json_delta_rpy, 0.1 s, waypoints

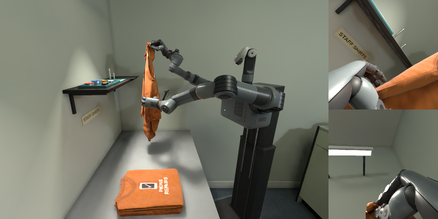R 587 -344 843, 99 11 4, 3 -58 82, 2, tips 18 30 124, 24 49 124, 6 49 125, -13 48 121. L 620 -265 482, -14 -99 0, -99 14 1, 61, tips 17 -8 124, 27 -86 125, 6 -86 125, -16 -86 121. Base. Camera 808 785 722, -26 -92 -29, -96 27 -2

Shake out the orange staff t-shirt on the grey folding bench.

{"right": {"position": {"x": -0.8, "y": 0.5, "z": -0.2}, "rotation": {"roll": -0.1, "pitch": -0.1, "yaw": 0.0}, "grip": 0.00, "thumb": {"thumb_x": 2.3, "thumb_y": 27.8, "thumb_z": -10.2}, "index": {"index_x": -1.2, "index_y": -16.7, "index_z": -8.0}, "middle": {"middle_x": 0.0, "middle_y": -8.0, "middle_z": -4.2}, "ring": {"ring_x": 0.4, "ring_y": 0.6, "ring_z": -0.1}}, "left": {"position": {"x": -0.4, "y": -2.0, "z": 0.6}, "rotation": {"roll": 0.0, "pitch": 0.0, "yaw": 0.2}, "grip": 0.57, "thumb": {"thumb_x": 0.0, "thumb_y": -4.0, "thumb_z": 0.0}, "index": {"index_x": 0.0, "index_y": 5.0, "index_z": 0.0}, "middle": {"middle_x": 0.0, "middle_y": 5.0, "middle_z": 0.0}, "ring": {"ring_x": 0.0, "ring_y": 5.0, "ring_z": 0.0}}}
